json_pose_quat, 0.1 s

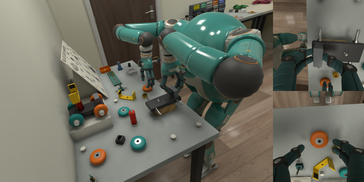R 356 -84 53, 14 0 -99, 0 100 0, 72, tips 0 -45 145, 12 44 146, -12 44 146. L 313 119 93, -5 0 -100, 100 -1 -5, 20, tips 0 17 143, 12 -19 146, -12 -19 146. Base. Camera 634 615 489, -24 -80 -54, -91 38 -16
{"right": {"position": [0.356, -0.084, 0.053], "rotation": [0.068, -0.001, 0.998, -0.002], "gripper": 0.072, "thumb": [0.000, -0.045, 0.145], "index": [0.012, 0.044, 0.146], "middle": [-0.012, 0.044, 0.146]}, "left": {"position": [0.313, 0.119, 0.093], "rotation": [0.015, -0.710, -0.704, 0.018], "gripper": 0.020, "thumb": [0.000, 0.017, 0.143], "index": [0.012, -0.019, 0.146], "middle": [-0.012, -0.019, 0.146]}, "base": [0.000, 0.000, 0.000]}

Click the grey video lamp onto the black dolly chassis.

{"right": {"position": [0.355, -0.084, 0.053]}, "left": {"position": [0.312, 0.118, 0.098], "rotation": [0.016, -0.710, -0.704, 0.018], "gripper": 0.031, "thumb": [0.000, 0.025, 0.144], "index": [0.012, -0.027, 0.146], "middle": [-0.012, -0.028, 0.146]}}
